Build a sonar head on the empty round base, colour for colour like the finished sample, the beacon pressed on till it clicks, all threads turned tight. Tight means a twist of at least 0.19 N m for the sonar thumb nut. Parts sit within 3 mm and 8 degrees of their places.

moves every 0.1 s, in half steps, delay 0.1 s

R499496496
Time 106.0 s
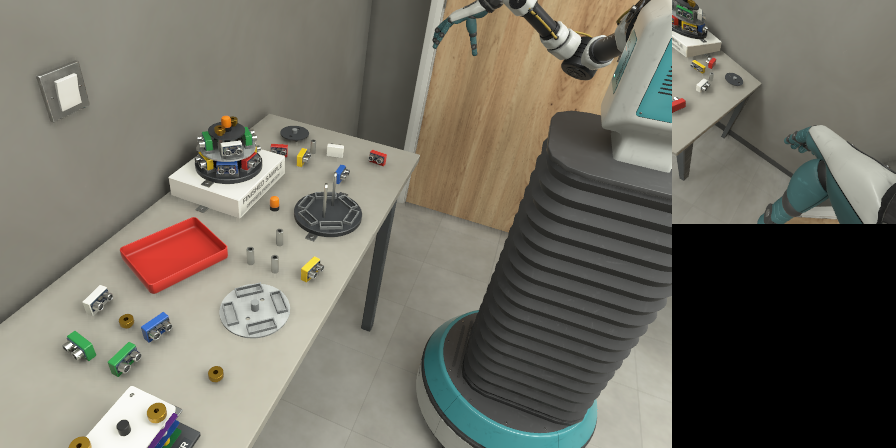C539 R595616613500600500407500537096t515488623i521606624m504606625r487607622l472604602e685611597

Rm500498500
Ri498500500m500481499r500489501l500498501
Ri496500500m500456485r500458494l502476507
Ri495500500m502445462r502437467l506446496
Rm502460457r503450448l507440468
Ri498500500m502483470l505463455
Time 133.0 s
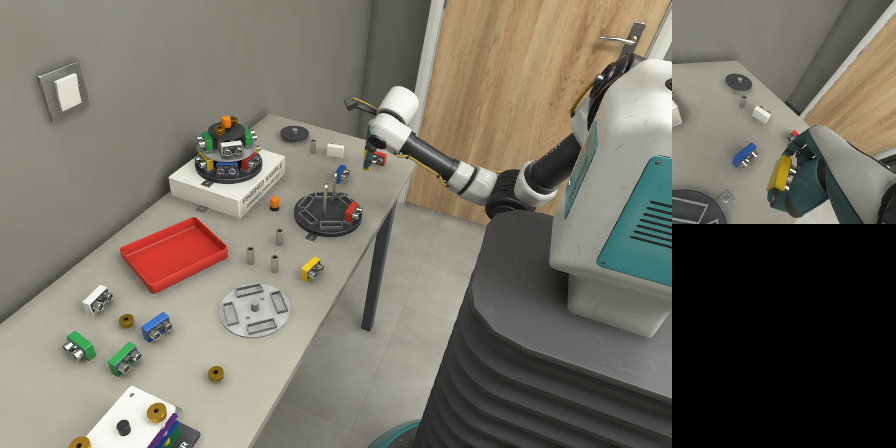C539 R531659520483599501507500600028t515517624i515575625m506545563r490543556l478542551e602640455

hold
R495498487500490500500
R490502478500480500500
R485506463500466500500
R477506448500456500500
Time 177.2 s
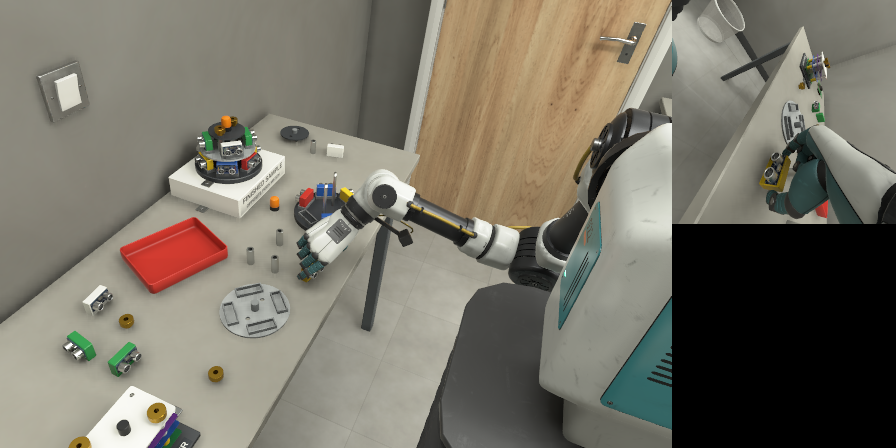C539 R500676434458586527446500416033t515514624i515580626m506544574r490540566l479539560e602640409

Rt500503500i500495500
Rt500499500i500499500
Rt500504499i500495499r500500499l500500499
Rt501509499i501491499m500500497r500500497l500500497
Rt501512498i501489498
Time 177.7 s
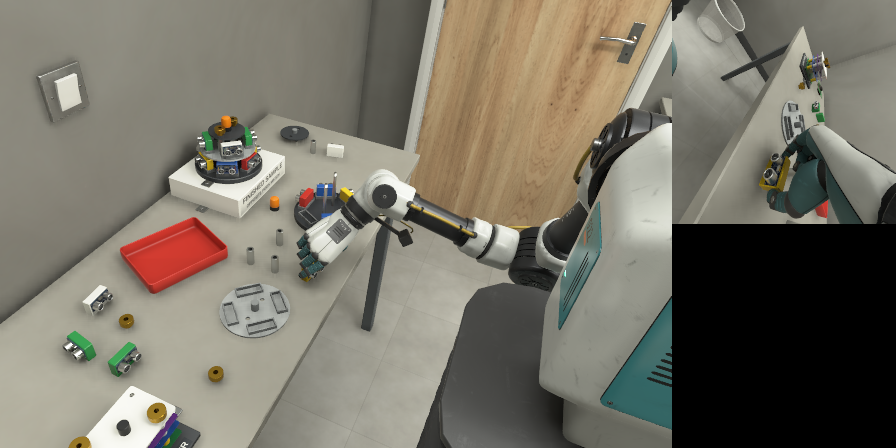C539 R500676434458586527446500416029t515516624i515576625m506544574r490540566l479539559e602640409

Rm500500497r500500497l501500497
R500490500t501513498i501488498m500500497r500500497
R499474502500504500500m500500497l501501498
R498462511500516500500m500500497r500500497l500500498
R497456521500532500500m500500497l500500498
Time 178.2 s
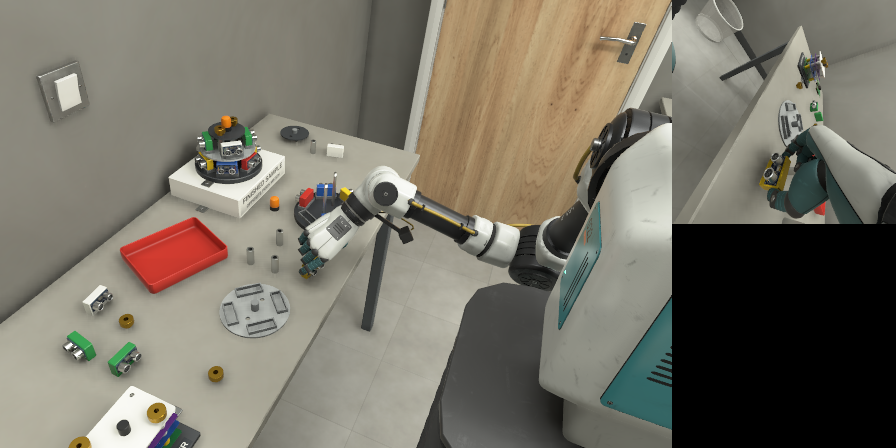C539 R500673435458586528444500417028t515517624i515575625m506544568r490540561l479540555e602640410

R493458531500546500500m500500497r500501497l500500498
R491458539500558500500
R489460546500568500500m500500497r500501498l500501498
R490464550500572500500
R489468554502574500500m500501498r500501498
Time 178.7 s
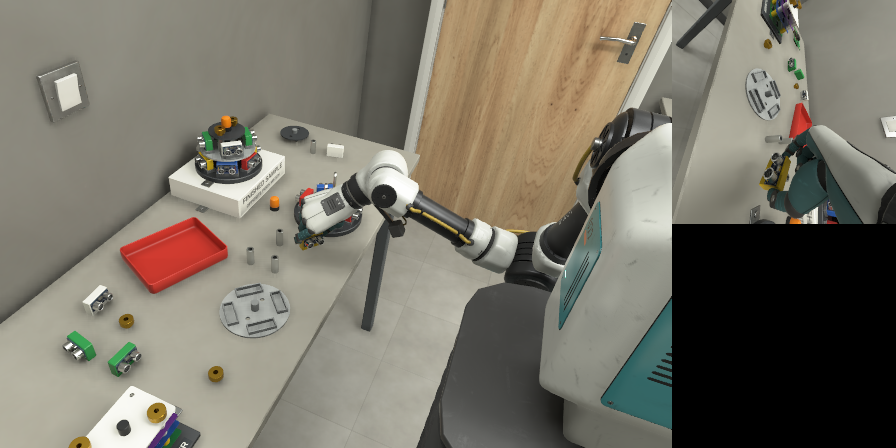C539 R499663445476587543412499452028t515517624i515575625m506544564r490541558l478540552e600642407

R489472556502574500500
R489476554502574500500r500501499l500501499
R487480557502576500500
R487486557502574500500
R489490556502574500500
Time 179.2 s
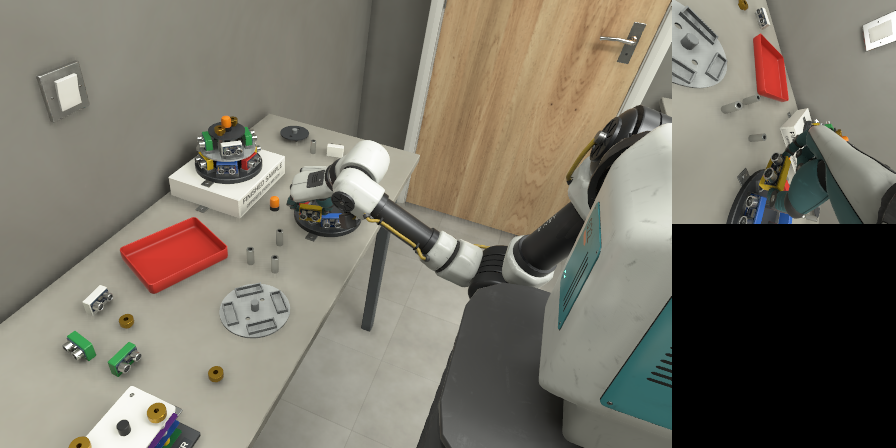C539 R497658461508587548401499517028t515517624i515575625m506545562r490542556l478542551e582644398

R489498556501574498500
R489506558501572498500
R492518551502564500500
R494532543502554500500
R497542530502540500500
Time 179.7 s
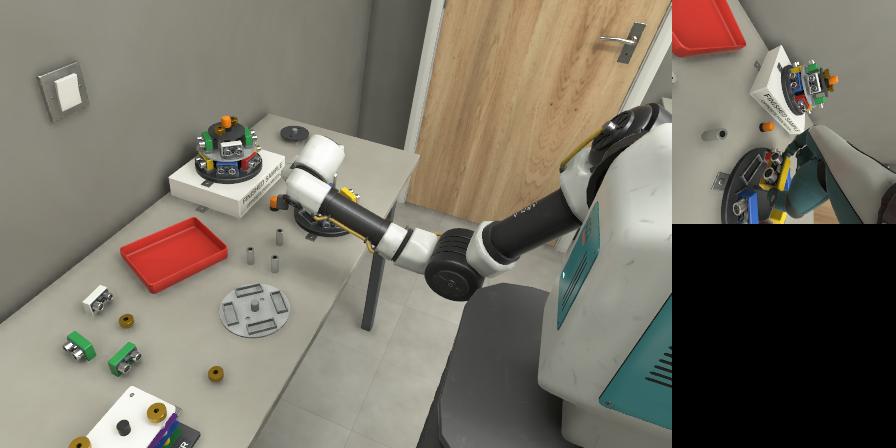C539 R495660475535587535429500570028t515517624i515575625m506545562r490542556l478542551e562637399

R499540515502522500500
R500528502
R501512498
hold
hold
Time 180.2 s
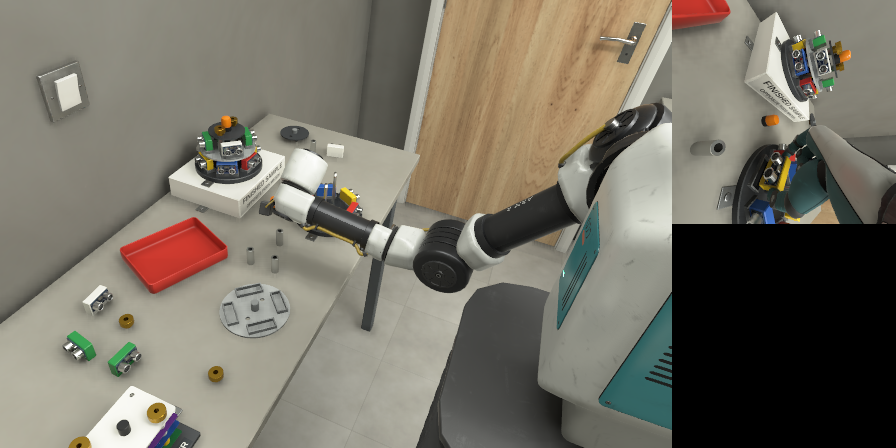C539 R495668478540587531440500580028t515517624i515575625m506545562r490542556l478542551e557634400

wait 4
R503496497
Rt500512498r499501499
R501496498
hold
hold
R499500494511502493500
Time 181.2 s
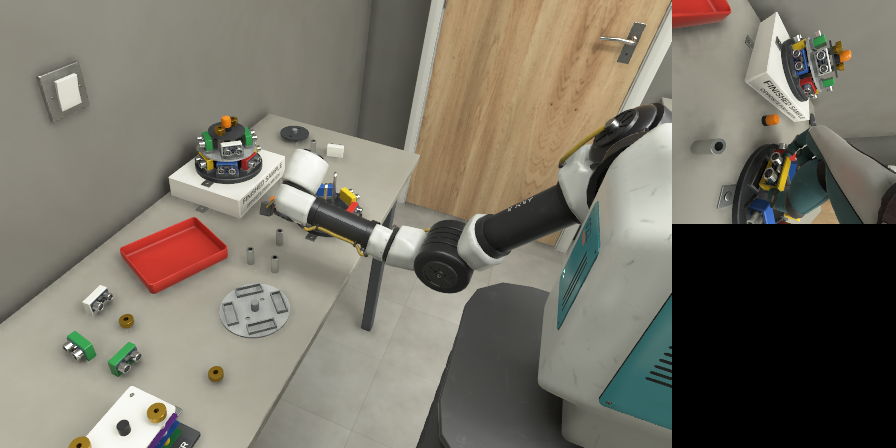C539 R495668478540587531440500580028t515517624i515575625m506545562r490543556l478542551e557634400

R496504491521504487500
R495508489521502487500
R496506493517500492500
R501504496509500496500
R501502496
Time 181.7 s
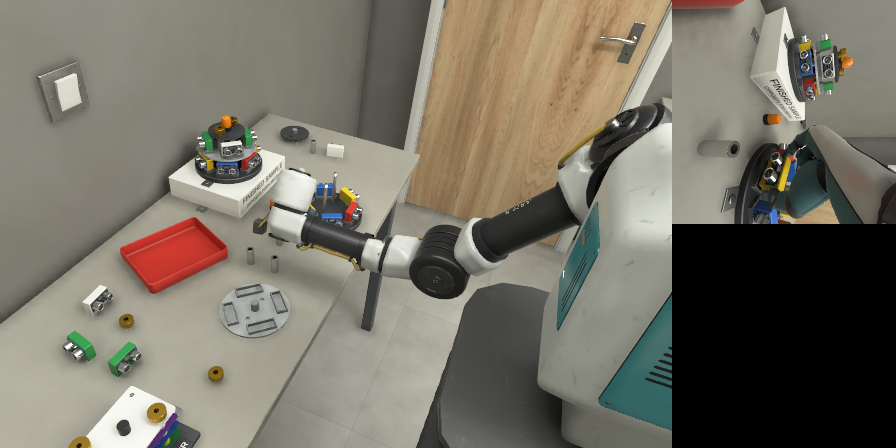C539 R494670477547578541441493580028t515517624i515575625m506545562r489543556l478542551e555634397

R501500494
R500498492
R501498494493500504500
R502500500484500510500
R505502505480500511500
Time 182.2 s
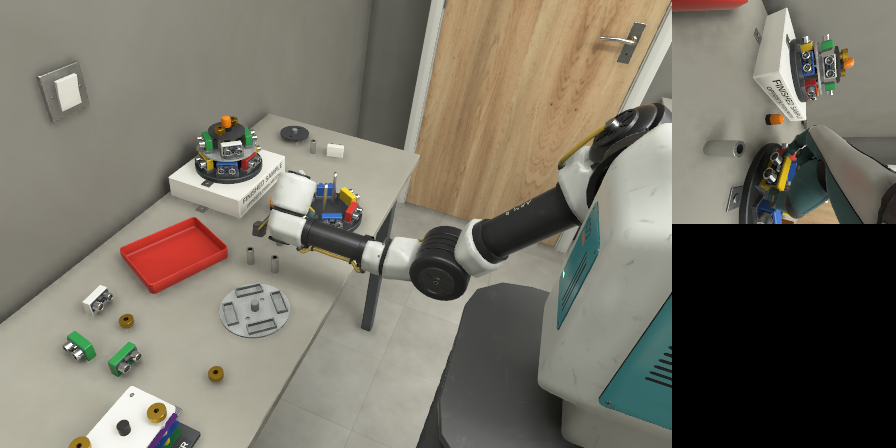C539 R494671476546580539441495580028t514518624i515576625m506545562r490543556l478542551e555634396

R508502506482500511500
R505502505488500509500
R505500503491500506500
hold
hold
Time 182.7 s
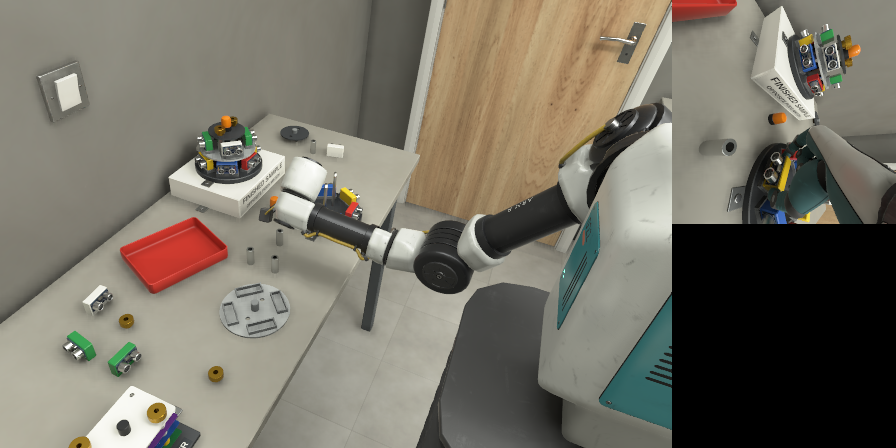C539 R495673478540587529441500580028t514518624i515575625m506545562r489543556l478542551e557634400

hold
Rt501506499i501494499
Rt500501500i500499500
Rt500498500i500502500
Rt500496500i500504500
Rt500494500i500506500m500499503r500499502l500499501
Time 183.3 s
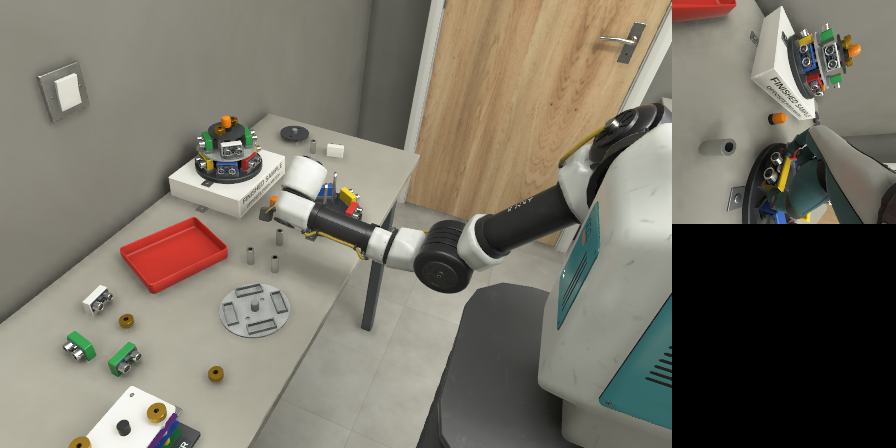C539 R495673478540587529441500581030t514516624i515577625m506545562r489543556l478542551e557634400

Rm500499507r500498506l501497503
Rt501498500m500498507r500499504l500499504
Rm500499507r501497504l501499503
R501490498500498500500m500500505r500499505l500501504
R501476494499496502500l501499504
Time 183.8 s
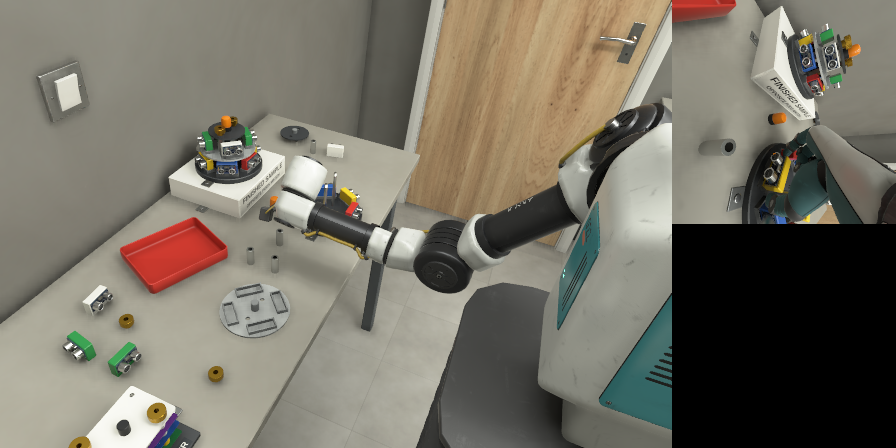C539 R495672478540587529441500581037t515511624i515583625m506543570r490541561l478540555e557634400

R498464484497490505500r500501503l501499504
R492458469492480510500m500500501r500500502
R488460451485468514500r500500501
R485462438480456519500
R480468429476448520500
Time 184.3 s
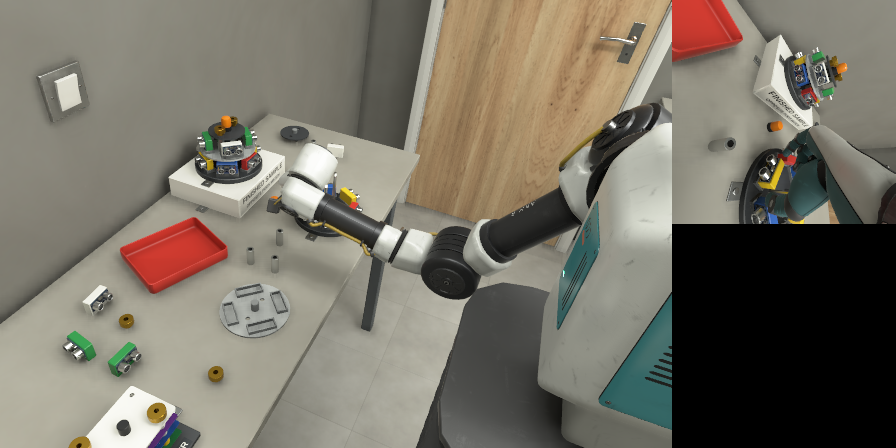C539 R493664470527592528427501568037t515511624i515583625m506543574r490540566l479539559e564638398

R480474425474446519500
R478478425469444516500
R475484424466442512500
R474490426466442510500
R474496428467446508500
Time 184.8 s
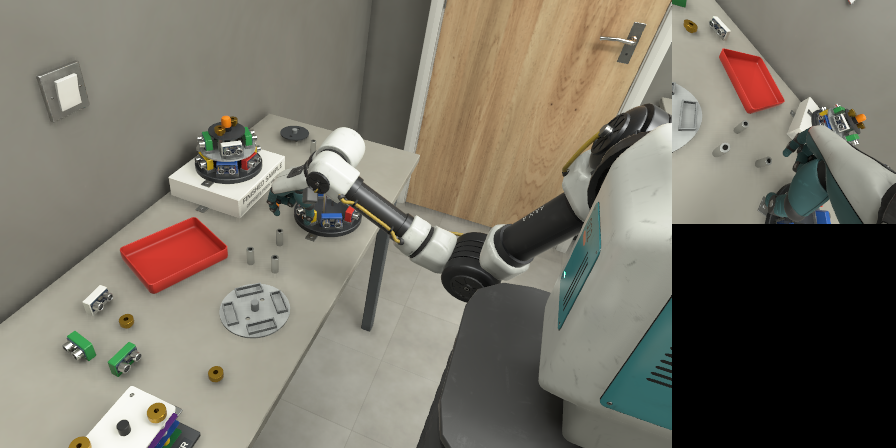C539 R487660453505599513405501530037t515511624i515583625m506543574r490540566l479539559e570639401

R478502435468452504500
R480510445471458501500
R484518459479468499500
R489524474487482499500
R496520484494492499500
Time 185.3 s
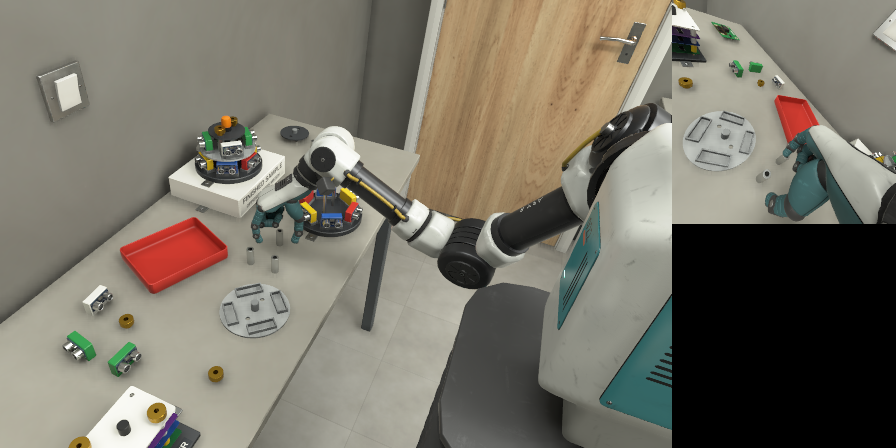C539 R481662437502599489401500490037t515511624i515583625m506543574r490540566l479539559e569636406

hold
R501500498
hold
hold
R500508502t500506501i500494500
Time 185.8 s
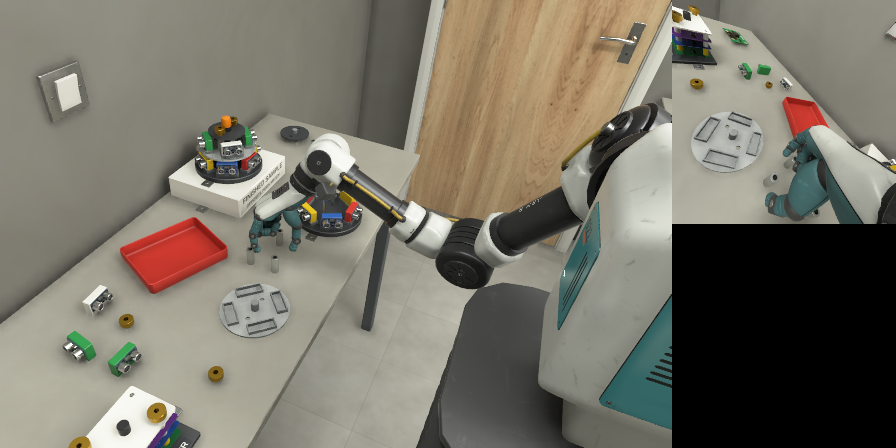C539 R481665435502599487401500486037t515511624i515583625m506543574r490540566l479539559e568636406

R501520504t500512501i500488500
R500530502498500500500t500508500i500491500
R500532500t500505499i501496499m500500499r500500499
R501528498t500502500i500497500m500501500r500501500
R501518496t500502500r500500501
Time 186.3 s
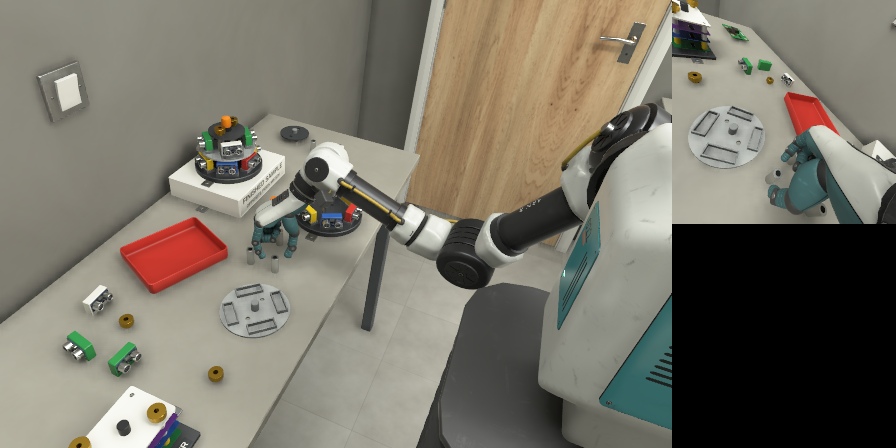C539 R481671436502599486401500486022t515521624i515573625m506543574r490540566l479539559e569637406

R501508496t500499500i500499500m500500501r500500501
Rt500506499i501494499m500500499r500500499l500501499
Rt500502500i500497500m499500500r500500499l500501500
Rt500506499i500494499m500500499r500500498l500500499
Rt499499500i499502500m500500501r500500501l500500501
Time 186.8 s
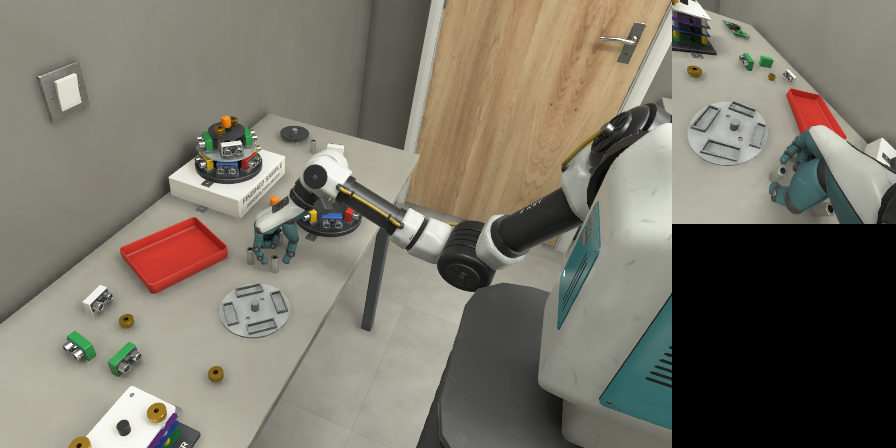C539 R481674436502599486401500486016t515525624i516568625m506544573r490540566l479539559e569637405

Rt500503500i500497500r500500501
Rt500502501
hold
Rt500504500i500496500
Rt500505500
Ri500496500
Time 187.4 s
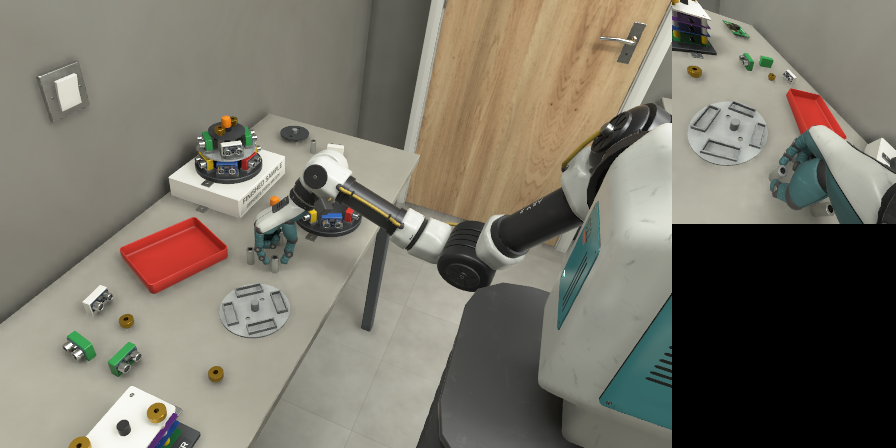C539 R481674436502599486401500486010t515529624i516564625m506544574r490540566l478539560e569637405

Rt500504500i500496500
Rt499504500i500496500
Rt500501500i500499500
Rt500505498i501495498m500500499r500500499l501500499
Rt501510497i502491497m500500497r500500497l501500497
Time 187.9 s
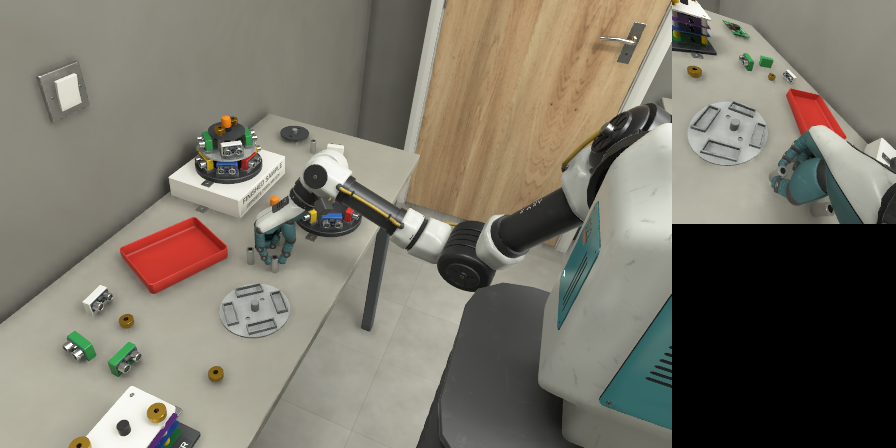C539 R481674436502599486401500486005t515533625i515561626m506544574r490540566l478539560e569637405

Rt501511496i502490496
R502488500t501511497i501490497m500500497r500500497l501500497
R502472501m500500497r500500497l501500498
R507454511m500500497r500500497l500500498
R516438525m500500497r500500497l500500498
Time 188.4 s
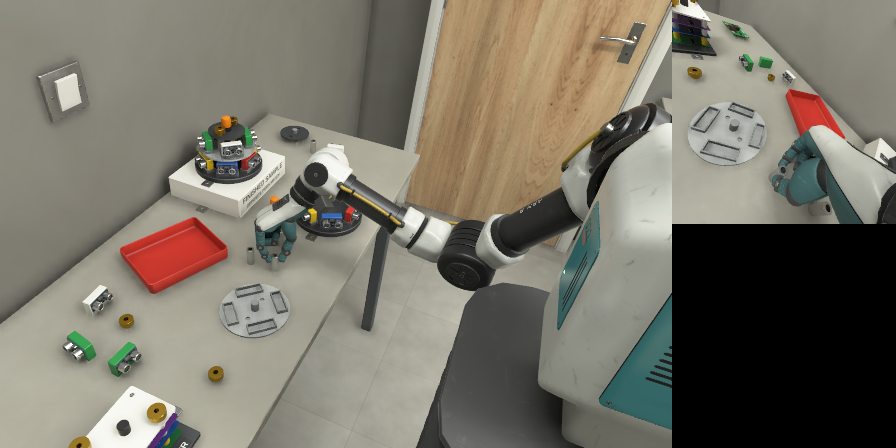C539 R481672436502599486401500486003t515534624i516560625m506544570r490540562l479539556e569637406

R528430547
R539426567m500500497r500501497l500501498
R548428585
R554430594m500500497l500501498
R556438595m500500497r500501498
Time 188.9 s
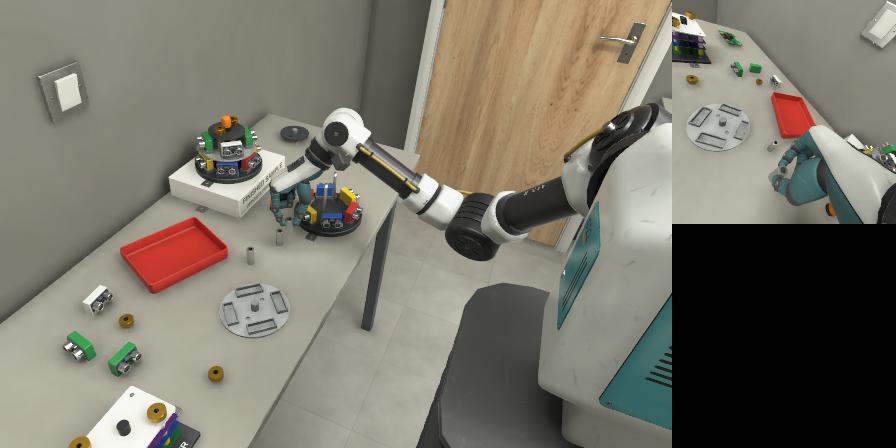C539 R488656451502599486401500486003t516534624i516560625m506544566r490541558l479540553e575630421

R557444597
R553454592i502489496m500501498r499501499l500501499
R546464577
R535480559
R525496541r500502499
